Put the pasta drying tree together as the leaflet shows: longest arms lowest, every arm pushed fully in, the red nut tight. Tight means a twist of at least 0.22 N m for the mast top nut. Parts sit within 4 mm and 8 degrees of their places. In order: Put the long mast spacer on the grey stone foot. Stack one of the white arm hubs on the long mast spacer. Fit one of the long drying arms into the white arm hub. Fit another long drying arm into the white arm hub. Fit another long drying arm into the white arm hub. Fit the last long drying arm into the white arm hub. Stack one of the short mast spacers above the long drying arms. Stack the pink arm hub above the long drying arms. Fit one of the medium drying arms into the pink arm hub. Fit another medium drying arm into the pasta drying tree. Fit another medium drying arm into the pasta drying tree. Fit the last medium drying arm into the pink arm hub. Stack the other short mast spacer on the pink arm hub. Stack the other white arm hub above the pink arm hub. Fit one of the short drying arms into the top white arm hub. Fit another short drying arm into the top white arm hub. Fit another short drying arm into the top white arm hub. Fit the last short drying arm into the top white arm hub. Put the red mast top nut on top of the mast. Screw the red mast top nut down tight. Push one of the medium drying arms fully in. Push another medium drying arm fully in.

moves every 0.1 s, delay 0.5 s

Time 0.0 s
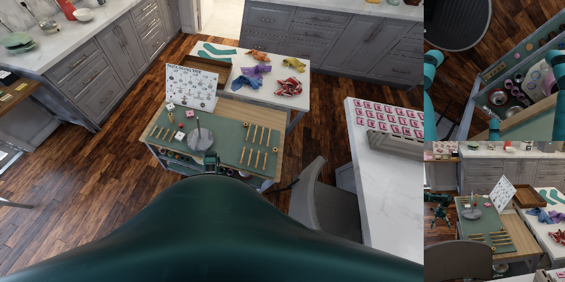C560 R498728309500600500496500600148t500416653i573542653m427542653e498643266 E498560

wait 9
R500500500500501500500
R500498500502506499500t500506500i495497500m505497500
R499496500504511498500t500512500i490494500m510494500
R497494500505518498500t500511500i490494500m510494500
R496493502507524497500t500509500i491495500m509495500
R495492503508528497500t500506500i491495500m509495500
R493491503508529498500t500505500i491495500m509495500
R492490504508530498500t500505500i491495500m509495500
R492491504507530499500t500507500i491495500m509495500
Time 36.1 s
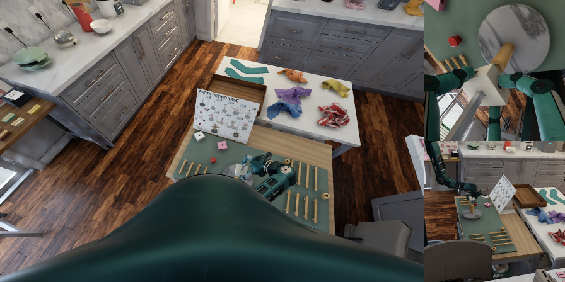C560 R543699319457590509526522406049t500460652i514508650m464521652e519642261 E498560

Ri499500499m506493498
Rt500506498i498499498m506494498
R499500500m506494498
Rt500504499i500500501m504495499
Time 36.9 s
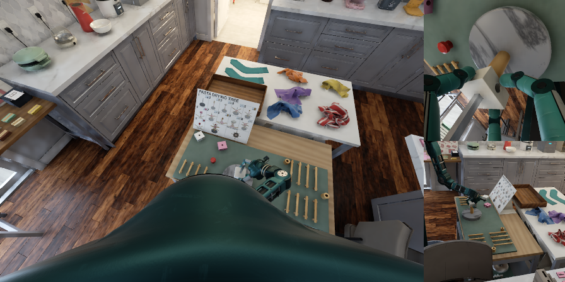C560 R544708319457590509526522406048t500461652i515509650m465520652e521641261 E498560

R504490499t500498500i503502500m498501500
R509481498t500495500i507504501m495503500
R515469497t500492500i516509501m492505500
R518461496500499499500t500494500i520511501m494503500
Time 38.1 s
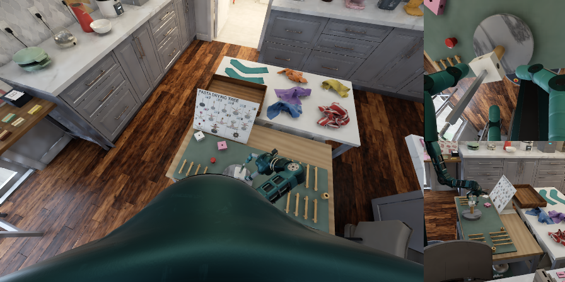C560 R549687319468595506537518409078t500452652i539522652m457525652e518642262 E498560

R449513511508484502500
R449521502504489505500
R457524494501494506500
R467522491500496505500
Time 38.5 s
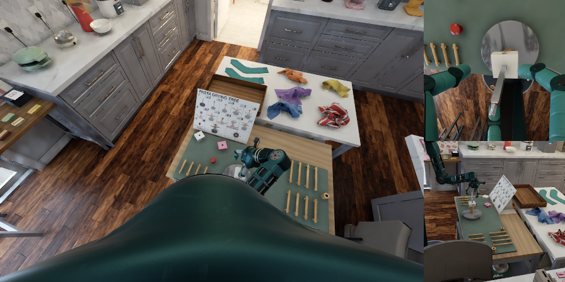C560 R534682324483598508571517432076t500454652i539523652m460523652e512643261 E498560

R477517492499497504500
R484513494
R491507497
hold
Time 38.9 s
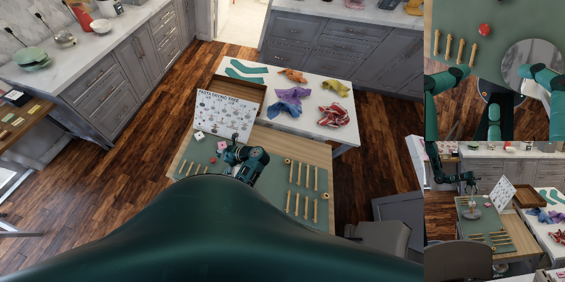C560 R513688328478597512583525451076t500454652i539523652m460523652e505645256 E498560

hold
hold
hold
B500500505
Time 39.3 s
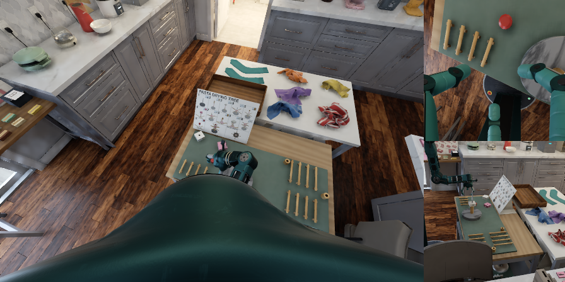C560 R504695325474596511584528453076t500454652i539523652m460523652e502645252 E498560

B500500516
B500500530
R499500500 B500500542
R498500500500499500500 B500500552
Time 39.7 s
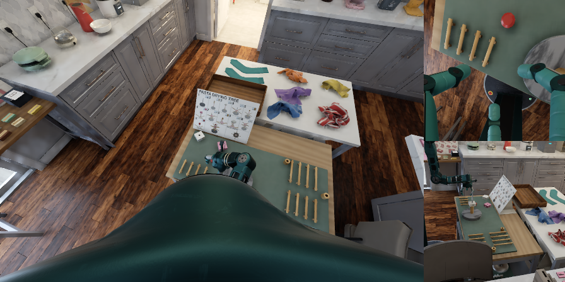C560 R504695325474596511584528453076t500454652i539523652m460523652e502645252 E498560

B500500562
B500500569
B500500575
B500500579
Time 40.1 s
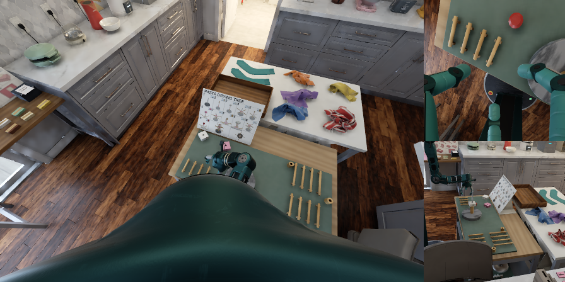C560 R503695325474596511584528453076t500454652i539523652m460523652e502645252 E498560

B500500582
B500500582
B500500581
B500500577
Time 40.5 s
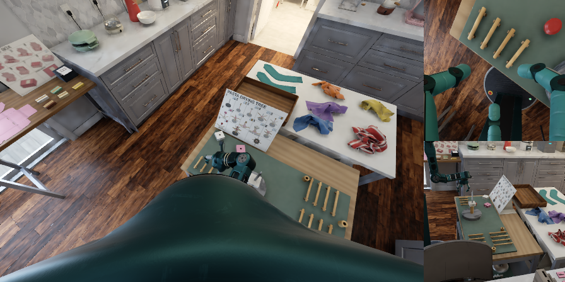C560 R503695325474596510584528454076t500454652i539523652m460523652e502645252 E498560

B500500571
B500500564
B500500555
B500500545
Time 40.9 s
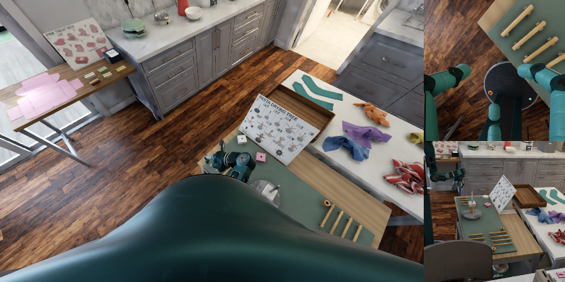C560 R503695325474596510584528454076t500454652i539523652m460523652e502645252 E498560

B500500533
B500500521
R501500500 B500500509
hold
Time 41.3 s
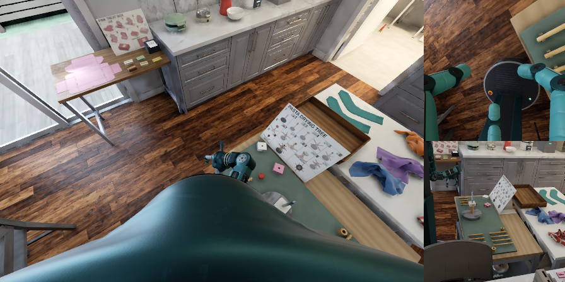C560 R503695325474596510584528454076t500454652i539523652m460523652e502645252 E498560

R501500500 B500500501
B500500503
B500500506
B500500507
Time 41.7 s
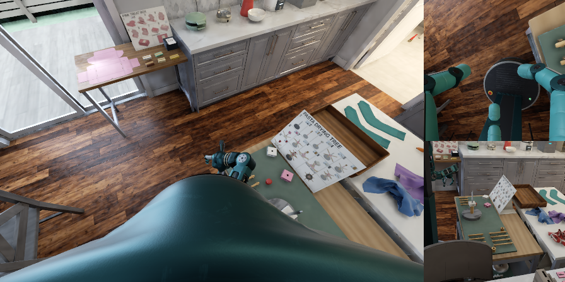C560 R503695325474596510584528454076t500454652i539523652m460523652e502645252 E498560

B500500509
B500500510
B500500512
B500500513
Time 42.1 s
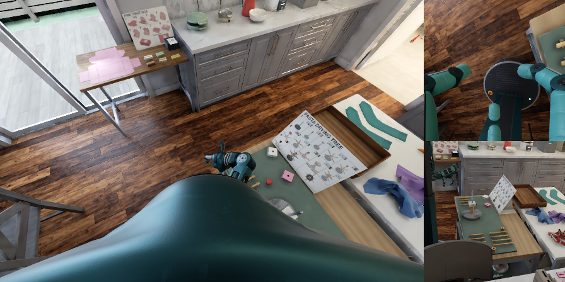C560 R503695325474596511584528454076t500454652i539523652m460523652e502645253 E498560

B500500514
B500500514
B500500515
B500500517
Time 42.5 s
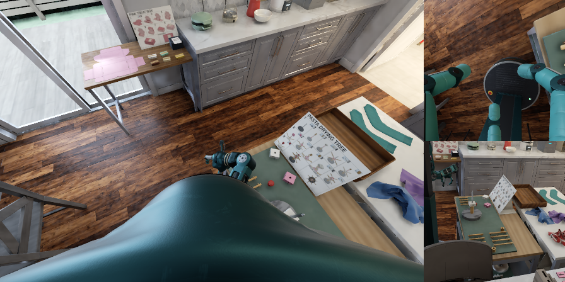C560 R503695325474596511584528454076t500454652i539523652m460523652e502645253 E498560

B500500518
B500500518
B500500518
B500500518
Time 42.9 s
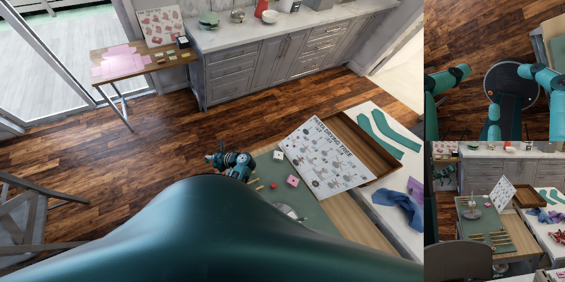C560 R504695325474596511584528454076t500454652i539523652m460523652e502645253 E498560

B500500519
B500500519
B500500519
B500500518
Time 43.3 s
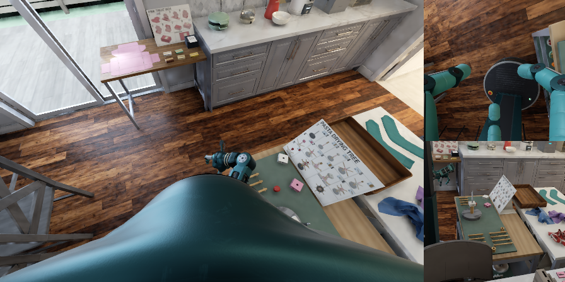C560 R503695325474596511584528454076t500454652i539523652m460523652e502645253 E498560

B500500517
B500500517
B500500516
B500500516
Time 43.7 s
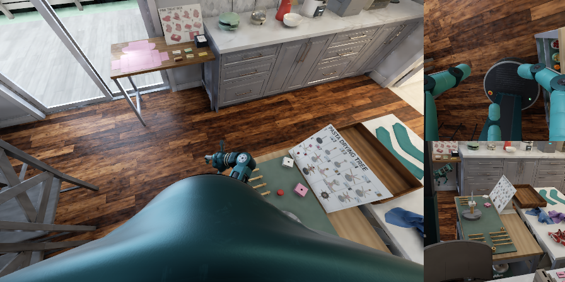C560 R503695325474596511584528454076t500454652i539523652m460523652e502645253 E498560

B500500515
B500500514
B500500512
B500500511
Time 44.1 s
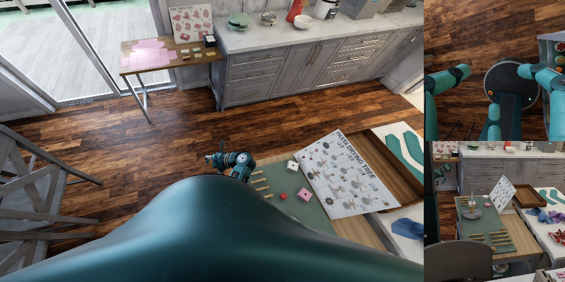C560 R503695325474596511584528454076t500454652i539523652m460523652e502645253 E498560

B500500510
B500500508
B500500507
B500500505
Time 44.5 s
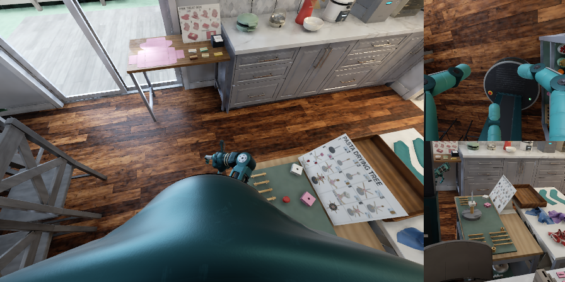C560 R504695325474596511584528454076t500454652i539523652m460523652e502645253 E498560

B500500504
hold
hold
hold
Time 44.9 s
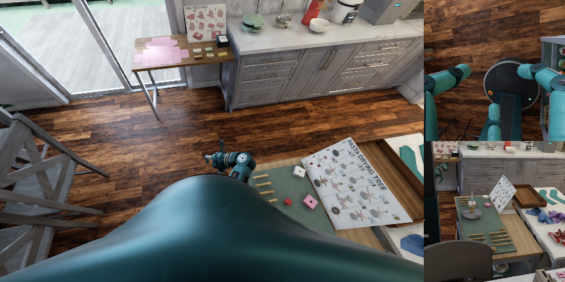C560 R504695325474596511584528454076t500454652i539523652m460523652e502645253 E498560

hold
hold
hold
hold
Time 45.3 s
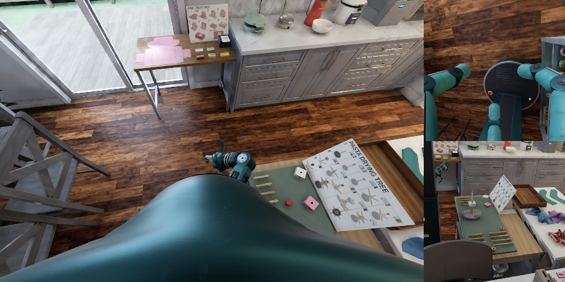C560 R503695325474596511584528454076t500454652i539523652m460523652e502645253 E498560

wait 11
B497500500
B487500500
B473500500
B458500500
B447500500
B440500500
B439500500
B442500501
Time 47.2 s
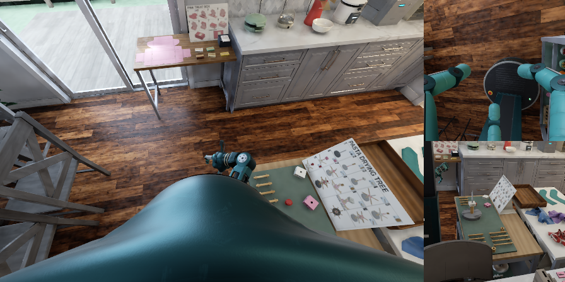C560 R504695324474596510584528454076t500454652i540523652m460523652e502645249 E498560

B450500501
B461500500
B476500500
B488500501
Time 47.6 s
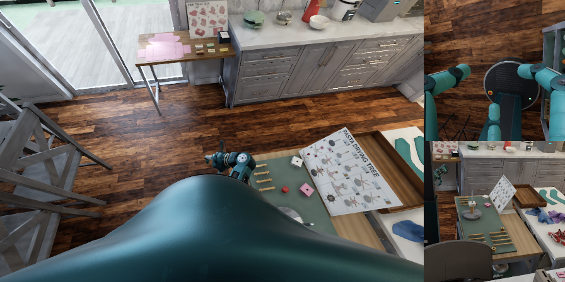C560 R503695325474596511584528454076t500454652i539523652m460523652e502645250 E498560

B488500508
B476500519
B460499532
B448498541
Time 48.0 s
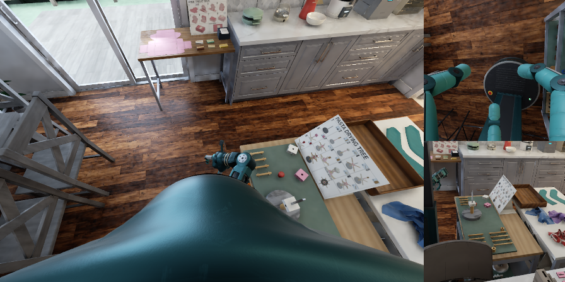C559 R503695325474596511584528454076t500454652i539523652m460523652e502645253 E498560

R499496491 B441497546
B440497546
B444498543
B453498535
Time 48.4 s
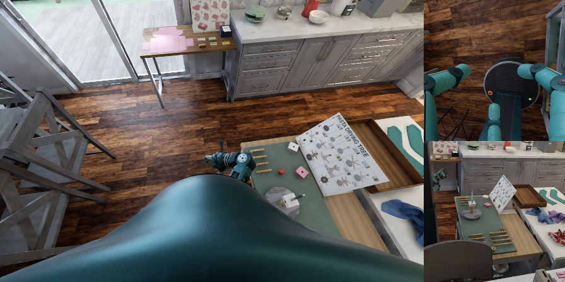C560 R503695323474596510584528453076t500454652i540523652m460523652e502645246 E498560

B465499526
B481499514
B494500502
R500501503 B501500493
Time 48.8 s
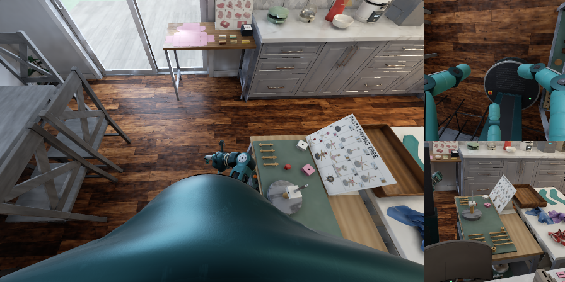C559 R504694326474596511584528454076t500454652i540523652m460523652e502645252 E498560

B501500486
B500500480
B500500473
R501499497 B500500467
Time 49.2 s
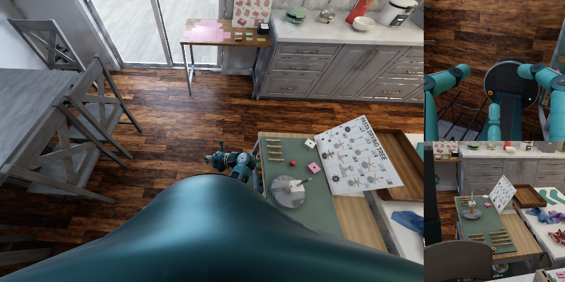C559 R503695325474596511584528454076t500454652i540523652m460523652e502645254 E498560

B500500460
B500500454
B500500448
B500500443
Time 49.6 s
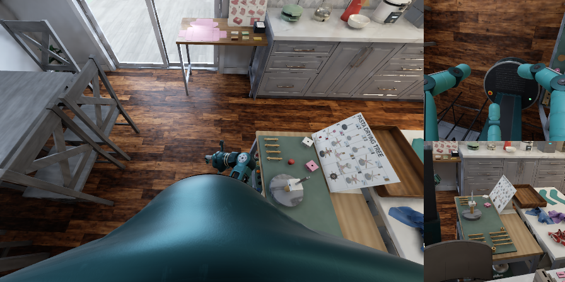C560 R504695324474596510584528454076t500454652i540523652m460523652e502645251 E498560

B500500438
R501499498 B500500433
B500500429
B500500425
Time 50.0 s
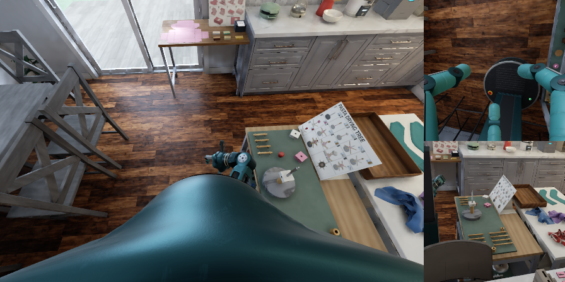C560 R504695325474596511584528454076t500454652i540523652m460523652e503645253 E498560

B500500421
B500500418
B500500416
R501500500 B500500414
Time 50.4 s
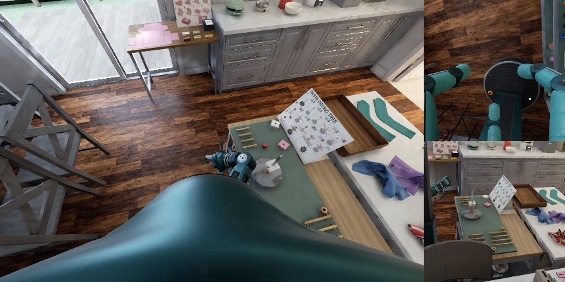C560 R504695325474596511584528454076t500454652i540523652m460523652e503645253 E498560

B500500411
B500500410
B500500410
B500500410
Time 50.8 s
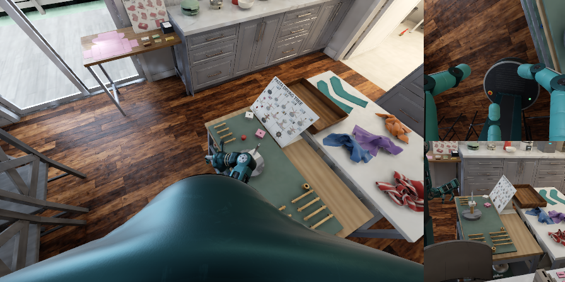C560 R504695324474596510584528454076t500454652i540523652m460523652e503645252 E498560

B500500410
B500500411
B500500413
B500500416
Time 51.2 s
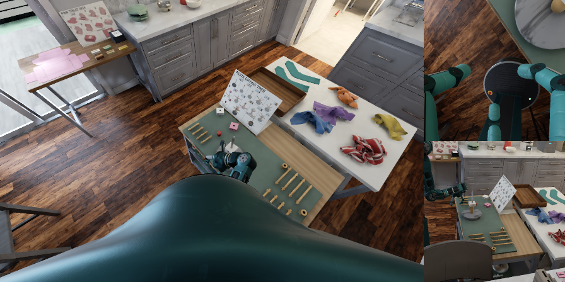C560 R504695325474596510584528454076t500454652i540523652m460523652e503645253 E498560

B500500418
B500500421
B500500424
B500500429
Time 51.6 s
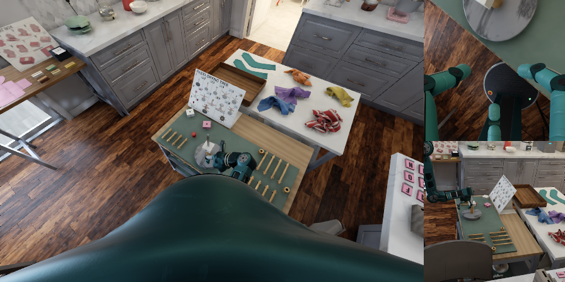C560 R504695325474596510584528454076t500454652i540523652m460523652e503645253 E498560

B500500434
R499500500 B500500438
B500500443
B500500449
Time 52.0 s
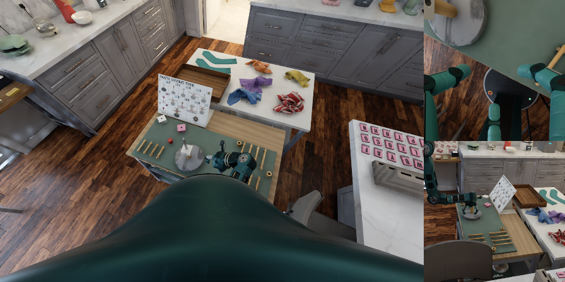C560 R504695325474596510584528454076t500454652i540523652m460523652e503645253 E498560

B500500455
B500500461
B500500467
R499500500 B500500474
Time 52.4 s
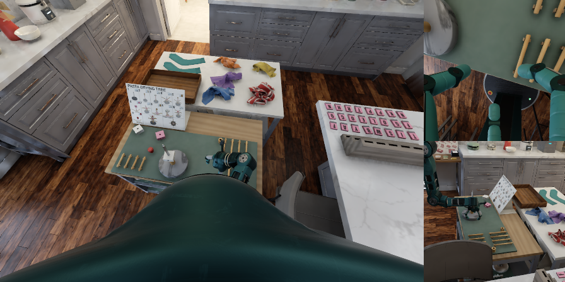C560 R504695325474596510584528454076t500454652i540523652m460523652e503645253 E498560

B500500480
B500500487
hold
hold
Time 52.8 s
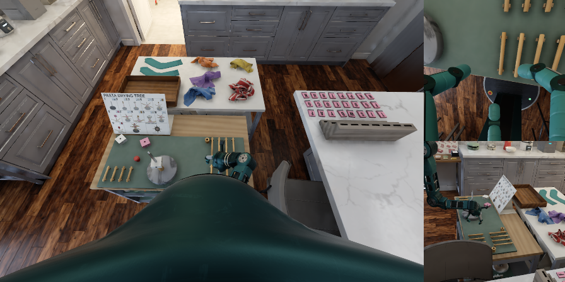C560 R504695325474596511584528454076t500454652i540523652m460523652e502645253 E498560

hold
R499492504499496499500t500504500i496498500m504498500 B500500500
R497484511498491498500t500510500i491495500m509495500
R495478523498486497500t500512500i490494500m510494500
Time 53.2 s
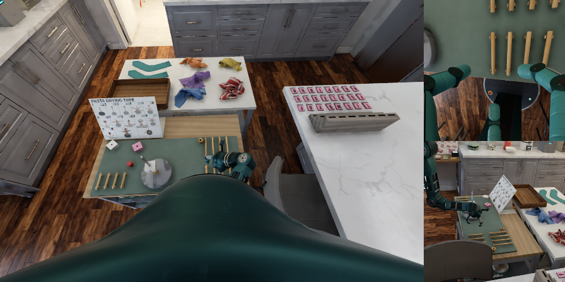C560 R504695325474596511584528454076t500454652i540523652m460523652e502645253 E498560

R492476534498484496500t500512500i490494500m510494500
R489476545499484494500t500501500i498499500m502499500
R487477550499484493500t500504499i494496498m506496498
R485478552499485493500t500504500i497498500m503498500
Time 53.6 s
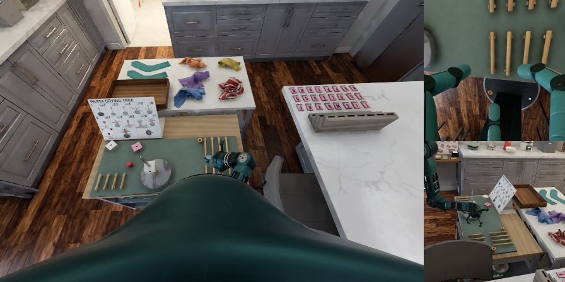C560 R503693326474596509586527457072t500456652i538522652m461522652e504645256 E498560

R485479553500486492500t500502500i497498500m503498500
R485481551501487492500t500504499i495497499m505497499
R487482546501489493500t500499500i501500500m499500500
R489485538501491494500t500503499i497498499m503498499
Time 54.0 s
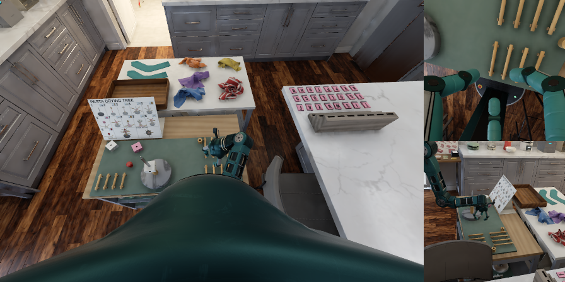C560 R500684340480598501595519476051t500466652i529517652m470517652e508640277 E498560

R491488531502494494500t500500501i501501501m499500501
R493491523502495496500t500501500i498499500m502499500
R495493516502497497500t500504499i494497498m506497498
R497496509502498498500t500500501i501501501m499500501
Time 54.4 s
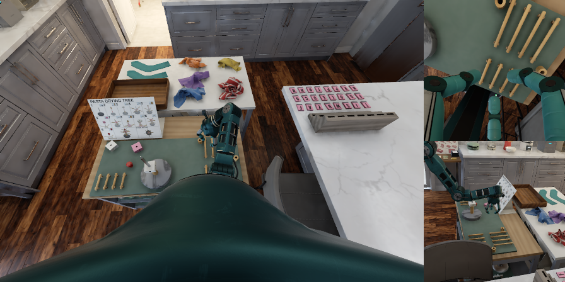C560 R494675361491600498600508496040t500471652i524514651m475514651e506627300 E498560

R499498503t500499501m498501501
hold
hold
hold
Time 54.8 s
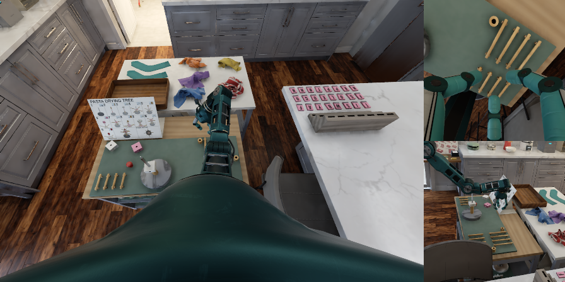C560 R491671373498600499600502504040t500471652i524514652m476514652e504619309 E498560

R500503500
R500508500e500507500
R500513500e500514500
R500518500e500520500
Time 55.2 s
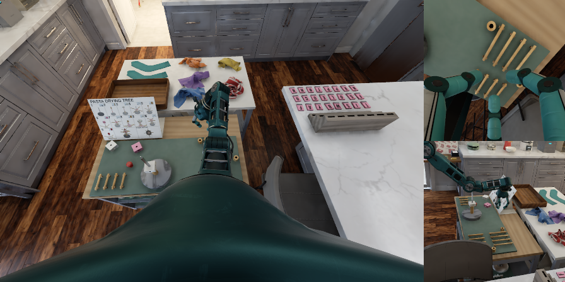C560 R490670375500600500600500506041t500471653i525514653m476514652e503617310 E498560

R500522500e500521500
R500526500e500521500
R500525500e500521500
R500523500e500521500
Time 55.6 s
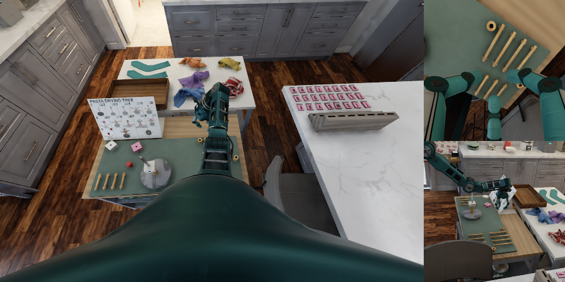C560 R490671375500600500600500506041t500471653i525514653m475514652e503617310 E498560

R500520500e500521500
R500520500e500521500
R500520500e500521500
R500521500e500521500
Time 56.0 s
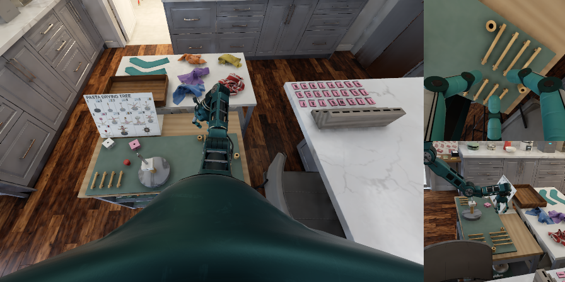C560 R490672375500600500600500506041t500471653i525514653m475514652e503617310 E498560

R500520500e500521500
R500521500e500521500
R500521500e500521500
R500520500e500521501
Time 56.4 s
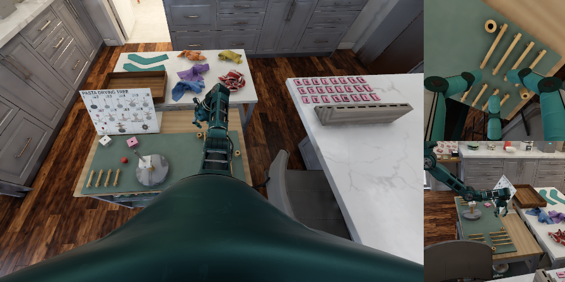C560 R490672375500600500600500506041t500471653i525514653m475514652e503617310 E498560

R500520500e500521500
R500521500e500521500
R500520500e500521500
R500521500e500521500
